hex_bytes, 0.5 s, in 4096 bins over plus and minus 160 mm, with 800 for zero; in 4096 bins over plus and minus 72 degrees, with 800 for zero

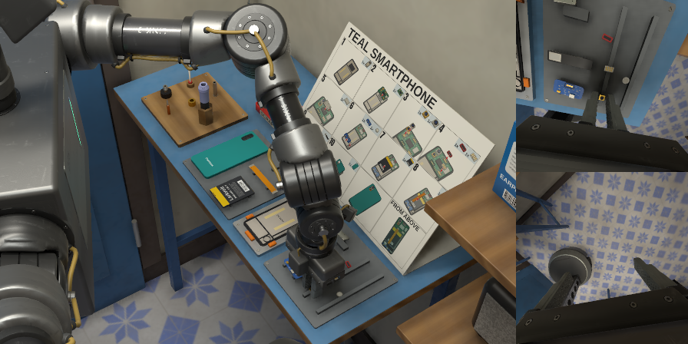R 59 881 295, 0 100 0, 19 0 -98, 110. L 88 1095 775, 0 100 1, 53 1 -84, 16. Base. Camera 1939, -1 72 70, 100 1 0

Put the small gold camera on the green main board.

8008008008008008000008017FF8007F57F8801FFF800800800
